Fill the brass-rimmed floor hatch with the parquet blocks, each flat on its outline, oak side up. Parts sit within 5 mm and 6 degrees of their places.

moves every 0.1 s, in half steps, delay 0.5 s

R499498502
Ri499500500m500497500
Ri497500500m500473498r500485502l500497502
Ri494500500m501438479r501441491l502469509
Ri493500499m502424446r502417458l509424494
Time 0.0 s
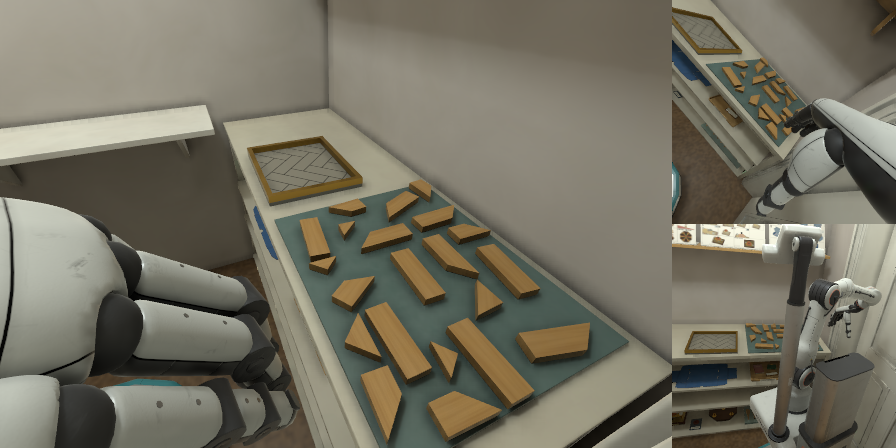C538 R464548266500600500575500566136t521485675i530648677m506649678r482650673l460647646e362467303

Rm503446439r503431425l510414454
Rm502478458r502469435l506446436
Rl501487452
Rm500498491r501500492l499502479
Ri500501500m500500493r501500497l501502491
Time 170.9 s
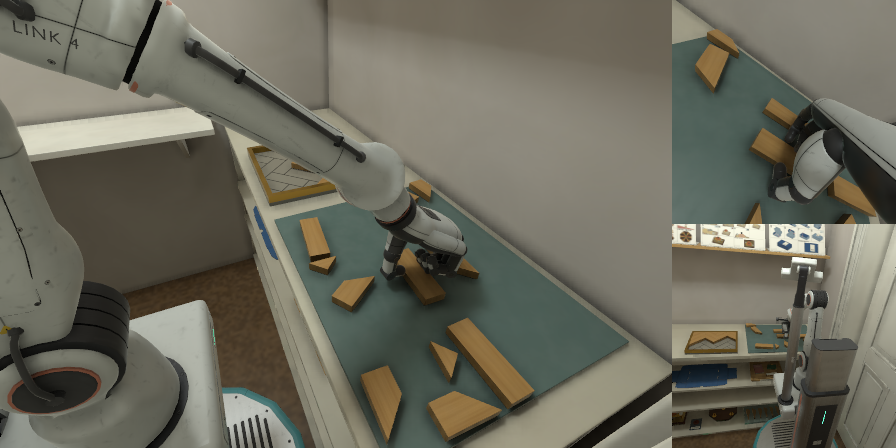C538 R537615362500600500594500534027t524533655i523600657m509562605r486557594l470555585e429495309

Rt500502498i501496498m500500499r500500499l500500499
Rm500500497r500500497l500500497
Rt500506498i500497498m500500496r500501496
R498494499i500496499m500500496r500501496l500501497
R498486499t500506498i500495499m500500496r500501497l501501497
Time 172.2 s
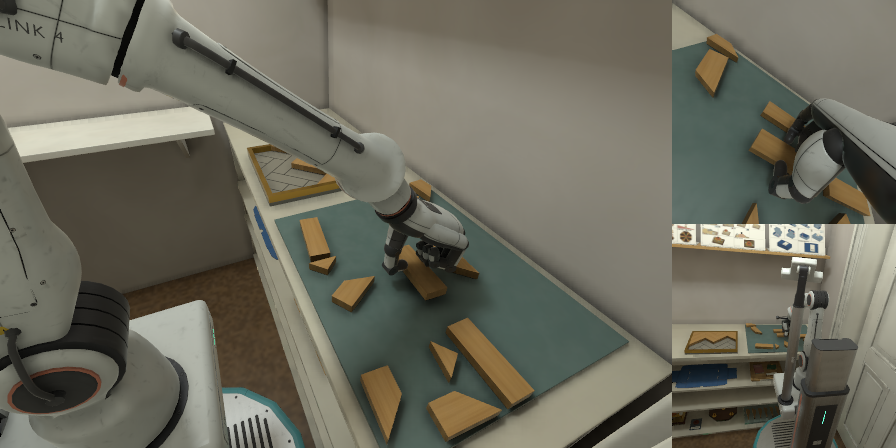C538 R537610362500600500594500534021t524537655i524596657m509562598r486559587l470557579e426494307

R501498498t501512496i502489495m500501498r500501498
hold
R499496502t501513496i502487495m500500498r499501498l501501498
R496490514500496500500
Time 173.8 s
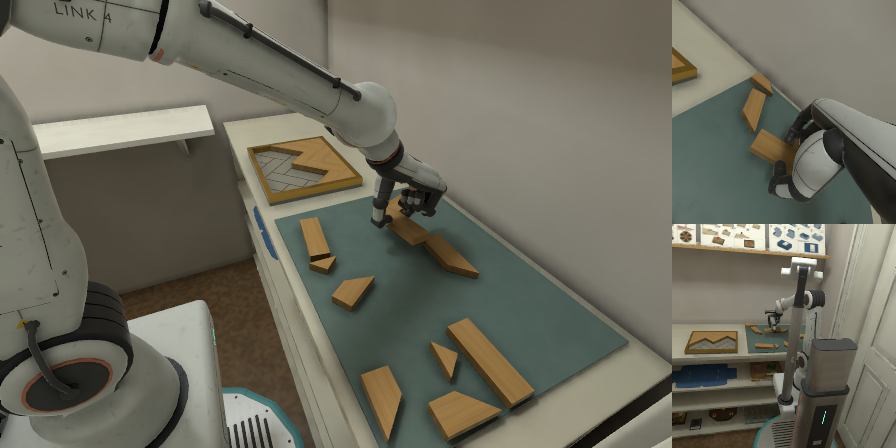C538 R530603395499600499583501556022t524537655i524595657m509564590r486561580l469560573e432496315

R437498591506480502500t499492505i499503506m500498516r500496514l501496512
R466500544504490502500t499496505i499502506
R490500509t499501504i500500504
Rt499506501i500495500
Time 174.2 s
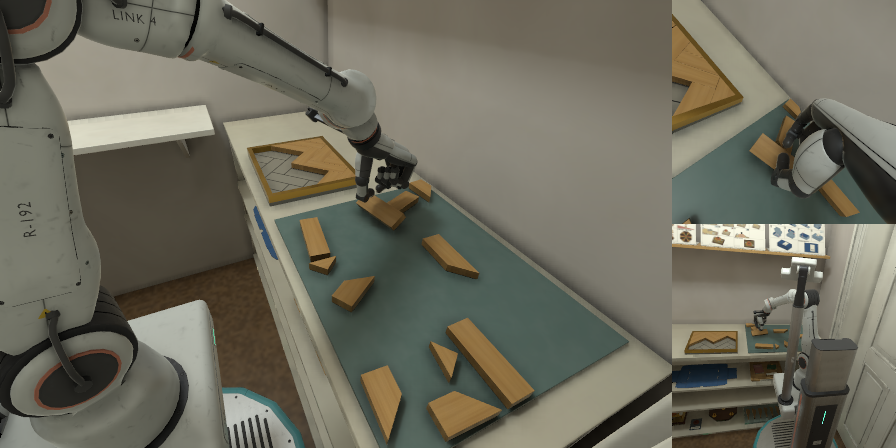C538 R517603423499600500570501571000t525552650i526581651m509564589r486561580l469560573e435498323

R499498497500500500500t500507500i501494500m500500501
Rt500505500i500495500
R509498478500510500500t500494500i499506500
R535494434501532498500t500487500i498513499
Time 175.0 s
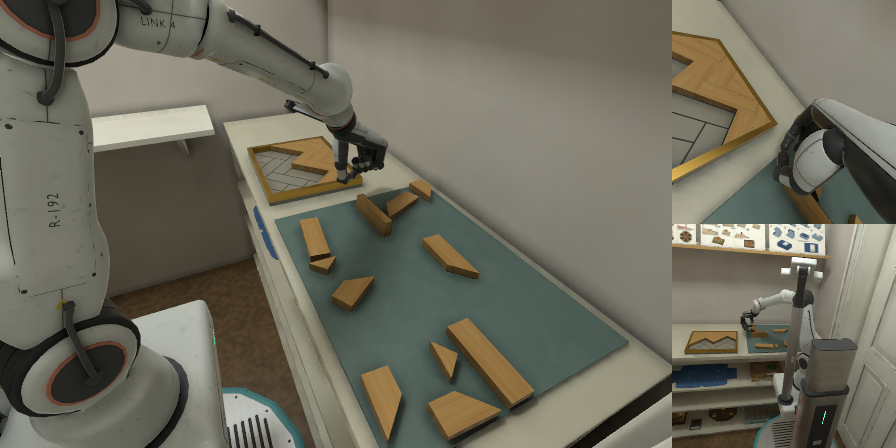C538 R509603435498600500564501577000t525556655i526577657m509562605r486557594l469556584e435499327

R506508487
R498506499496500498500
R499504497
hold
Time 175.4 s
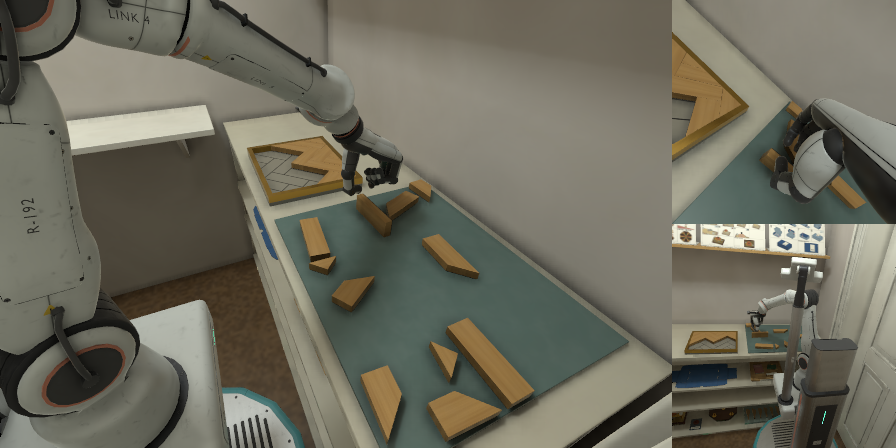C538 R519603414499600502587500550012t524543655i525590656m509562606r486557594l469556584e431496319

hold
hold
R499504497
R499510497
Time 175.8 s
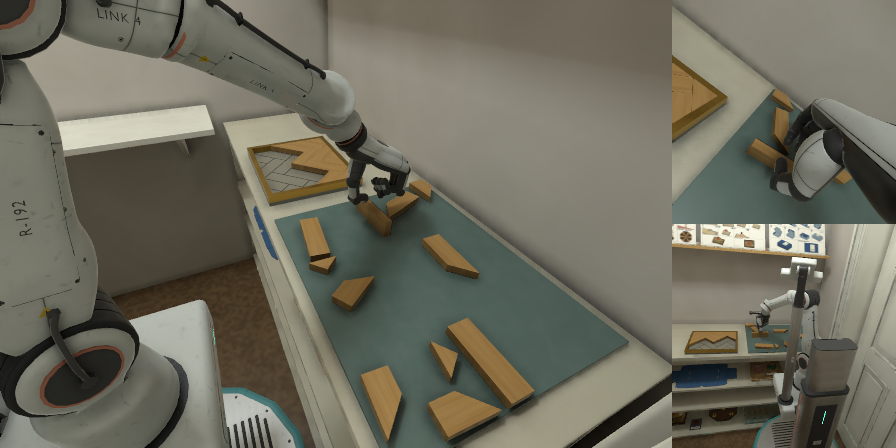C538 R520604411500600501590500545012t524542655i525590656m509562606r486557594l469556584e432496320

R497514497
R499514497
R499510497
R499508497
R499504497
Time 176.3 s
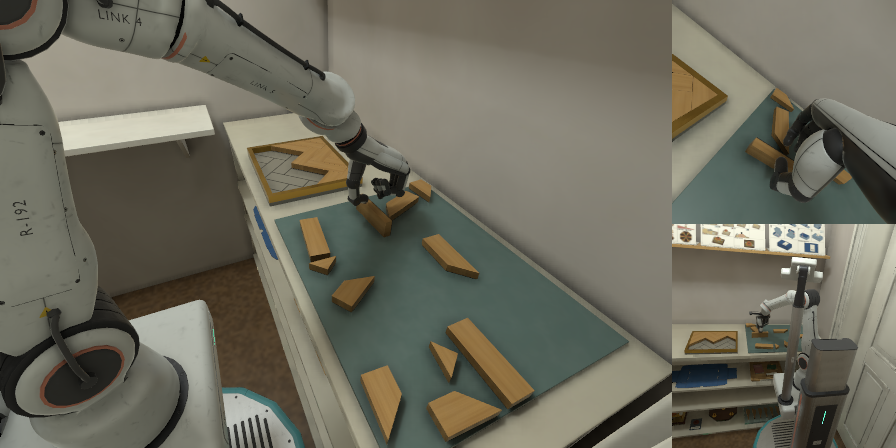C538 R520605411500600500590500545012t524542655i525590656m509562606r486557594l469556584e432497320

hold
hold
Rt500504500i500497500
Rt500507500i501495500
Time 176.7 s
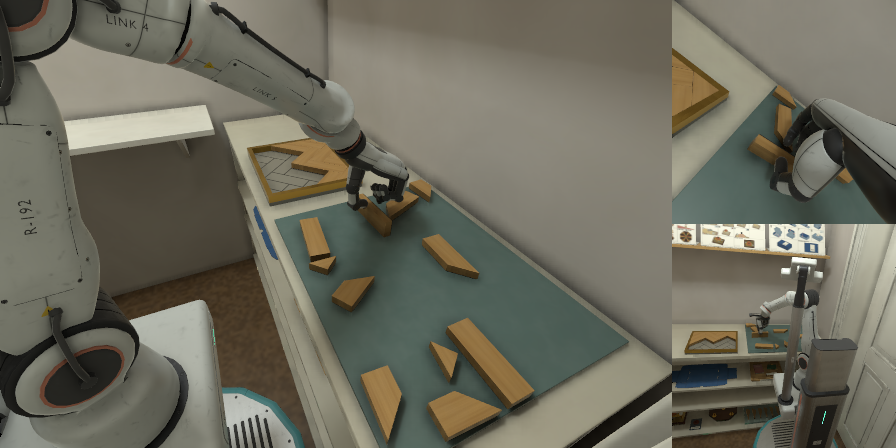C538 R520608411500600500589500545012t524542655i525590656m509562606r486557594l469556584e433497321

Rt500506500
Ri501495500
Rt500502500i500495500
Ri500495500
R499500497t500500499i500498499
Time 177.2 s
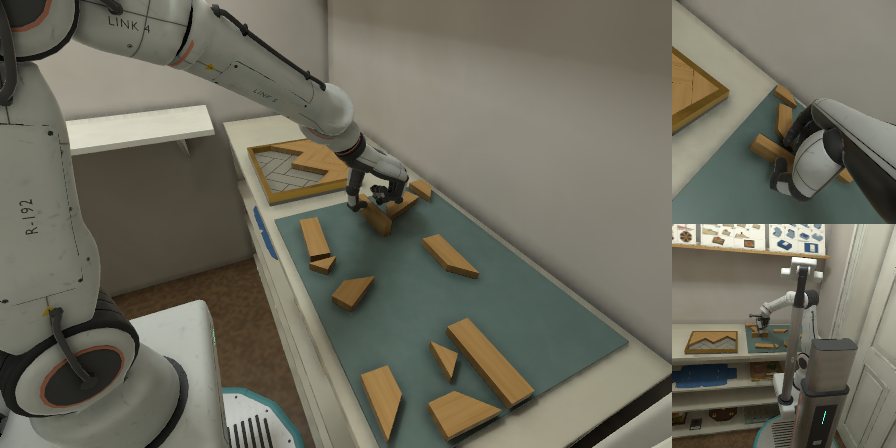C538 R520609411500600500589500545010t525544655i525589657m509562605r486557594l469556584e433497321

Rt501505497i501495497m500500497r500500497l501500498
R499500497498502499500t501509495i502491495m500499495r500500496l501501496
Rt501511495i502490495r500500496
R499498497500500500500t501512495i502489495m500500495r500500496l501501496
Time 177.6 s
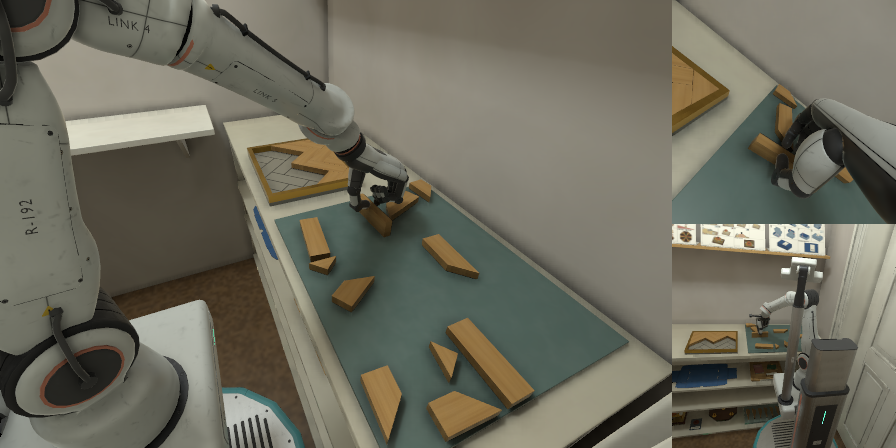C538 R520609411500600500589500545003t524549655i525584657m509562605r486557594l469556584e433497321

R499496497m500500495r500500496l501501497
R501492498r500501496l501501497
R501488498m500500496r500501496l500501497
R499488497m500500496r500501496l500501497
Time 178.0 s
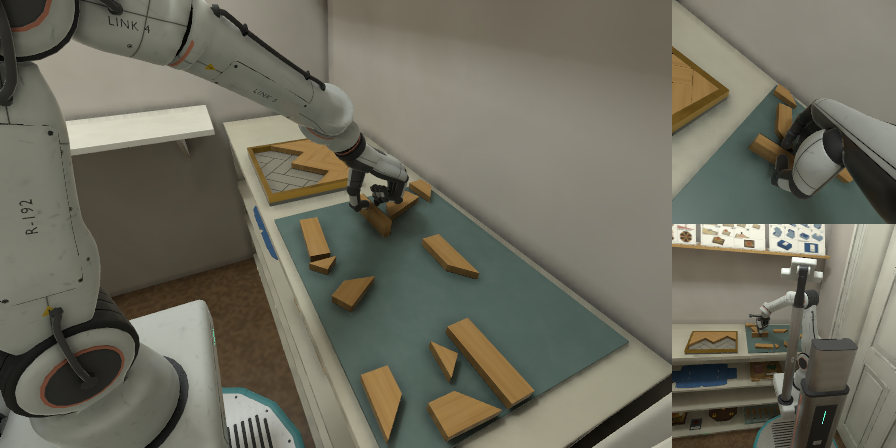C538 R520609411500600499590500544003t525548655i526583657m509561602r486557590l470556581e433497322

R499492497
Rm500501496r500501496l500501497
R500496500
hold
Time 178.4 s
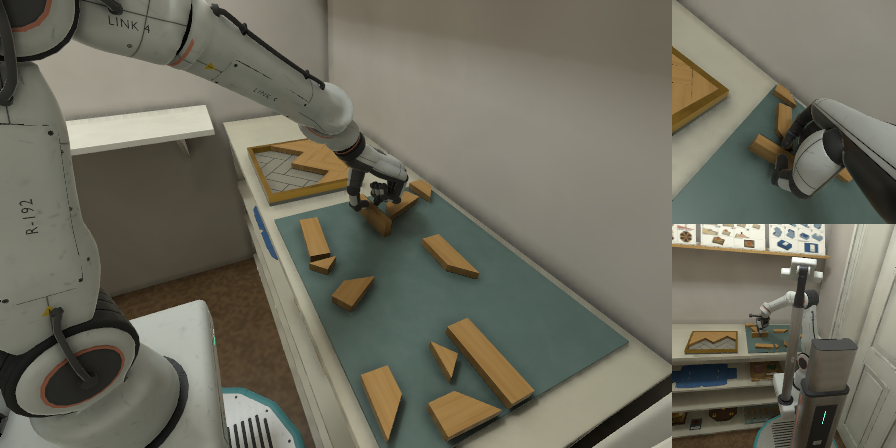C538 R520608411500600500590500544002t525548655i526583657m509561596r486558586l470558577e433497321

R497496497m500502498r499502499l500500499
R491498492
R481498488
R468498482
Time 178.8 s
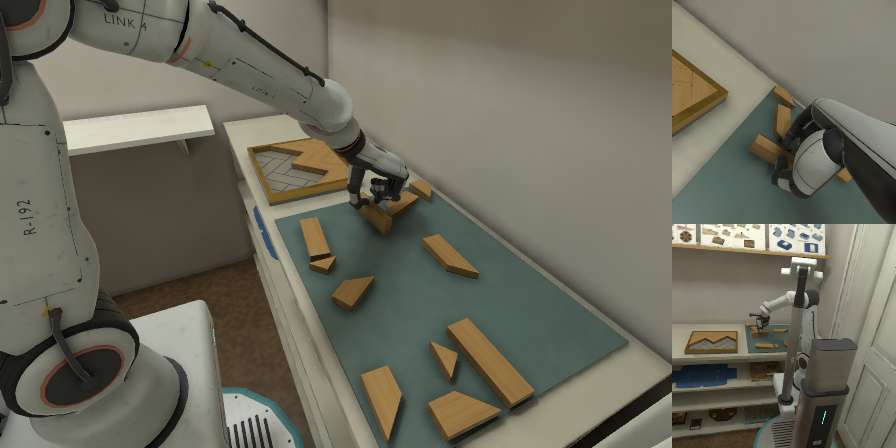C538 R520607411500600500590500544003t525548655i526583657m509562591r486559581l469559573e432497321

R461498479
R465502481
R475506487
R488508493
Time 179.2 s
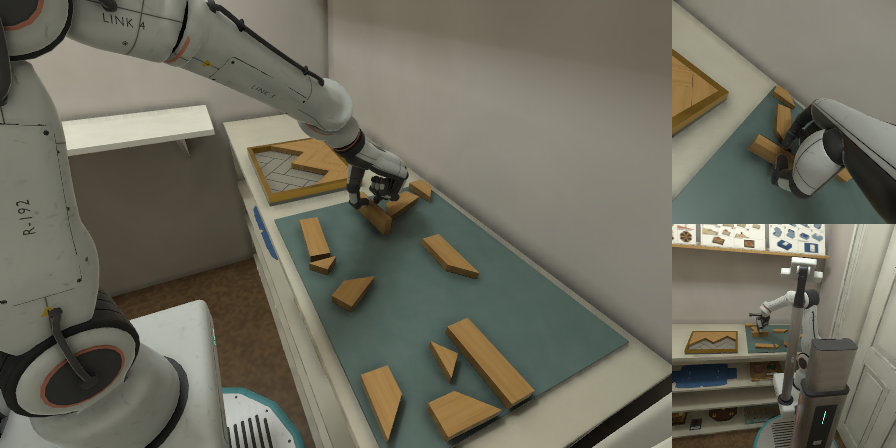C538 R519607410500600500590500544004t525548655i526583657m509564589r486560580l469559572e431496320

R495506496t501509496i501491496
Rt500503499i500497499
Rt500499500i500501500
Rt500498500i500502500
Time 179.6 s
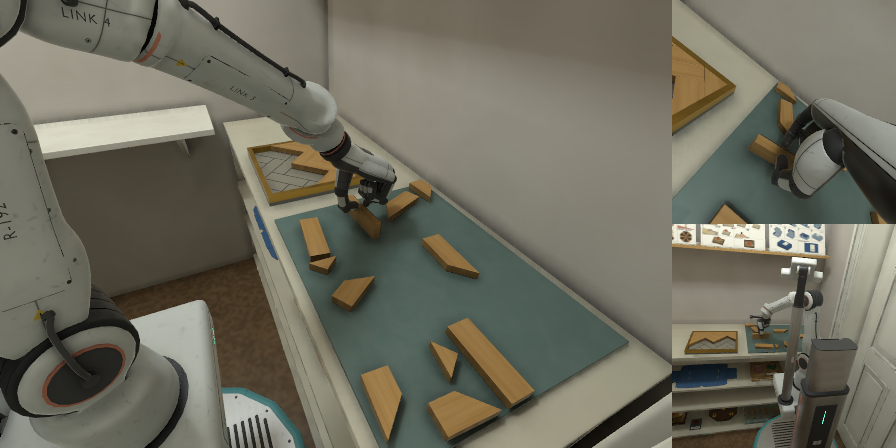C538 R511608407501600500590499544004t525548655i526583657m509564589r486560580l469559572e427495315

Rt500497500i500503500
Rt500496500i500505500m500499503r500499502l500499502
Rt500492500i499509500m500499508r500498506
Rt499488500i498513499m500499508r500499505l501497507
